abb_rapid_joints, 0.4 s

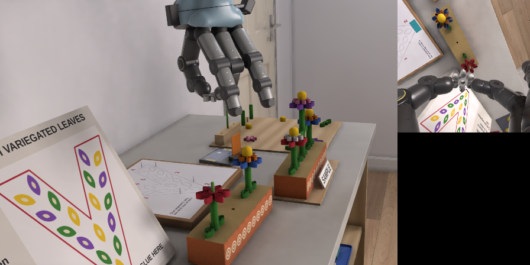R joints -36 54 39 69 -29 68 -75, 503 694 274, -6 2 -100, -86 51 6, 26, tips 0 -28 158, 30 101 173, 0 21 161, -30 100 174. Torso joints 580. Camera 167 1375 442, 46 -84 -29, -89 -46 -7
MoveAbsJ [-35.6,53.5,39.2,69.5,-29.1,68.0,-75.4], vmax, fine, tool0;
g_MoveTo 25.9;
Set_thumb [0.0,-27.7,158.3];
Set_index [30.3,101.0,173.3];
Set_middle [0.0,21.5,160.9];
Set_ring [-30.3,99.9,173.6];
Set_torso [579.6];

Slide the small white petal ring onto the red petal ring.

MoveAbsJ [-40.1,62.2,36.7,62.4,-31.5,65.2,-76.0], vmax, fine, tool0;
g_MoveTo 11.0;
Set_thumb [0.0,-23.6,156.4];
Set_index [30.3,100.7,173.5];
Set_middle [0.0,15.9,157.5];
Set_ring [-30.3,100.3,174.2];
